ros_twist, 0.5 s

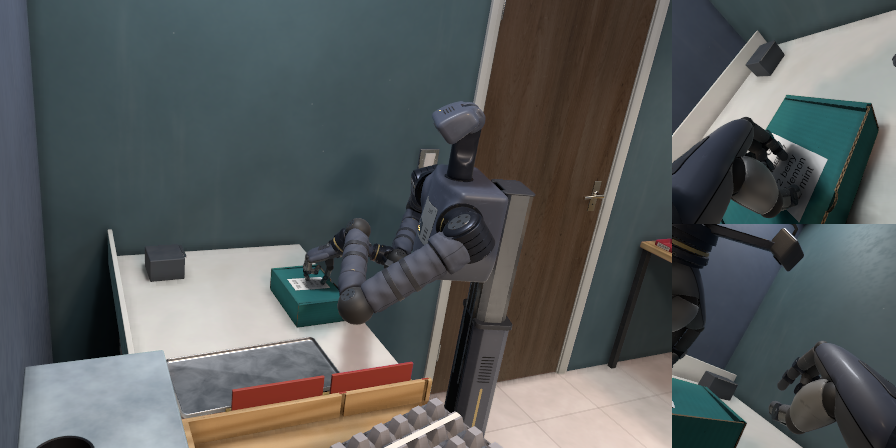R 356 -247 128, 91 -6 -41, 39 -19 90, 7, tips 15 31 125, 16 62 126, 6 43 74, -10 40 66, -22 39 59. L 412 -100 89, 6 -2 -100, -96 26 -6, 19, tips 14 -23 124, 15 -71 125, 6 -43 74, -10 -40 66, -21 -39 60. Base. Camera 567 1614 932, -11 -93 -36, -99 8 10

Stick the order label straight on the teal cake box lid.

right_twist: {linear: {x: 0.000, y: 0.000, z: 0.000}, angular: {x: 0.00, y: 0.00, z: 0.00}}
right_gripper: {position: 0.025}
right_thumb: {thumb_x: 0.000, thumb_y: -0.024, thumb_z: 0.000}
right_index: {index_x: -0.002, index_y: 0.024, index_z: 0.001}
right_middle: {middle_x: 0.000, middle_y: 0.000, middle_z: 0.000}
right_ring: {ring_x: 0.000, ring_y: 0.000, ring_z: 0.000}
right_little: {little_x: 0.000, little_y: 0.000, little_z: 0.000}
left_twist: {linear: {x: -0.005, y: 0.025, z: 0.070}, angular: {x: 0.00, y: 0.01, z: -0.07}}
left_gripper: {position: 0.041}
left_thumb: {thumb_x: 0.000, thumb_y: 0.027, thumb_z: -0.001}
left_index: {index_x: 0.000, index_y: -0.027, index_z: 0.000}
left_middle: {middle_x: 0.000, middle_y: 0.000, middle_z: 0.000}
left_ring: {ring_x: 0.000, ring_y: 0.000, ring_z: 0.000}
left_little: {little_x: 0.000, little_y: 0.000, little_z: 0.000}
cmd_vel: {linear: {x: 0.000, y: 0.000}, angular: {z: 0.000}}
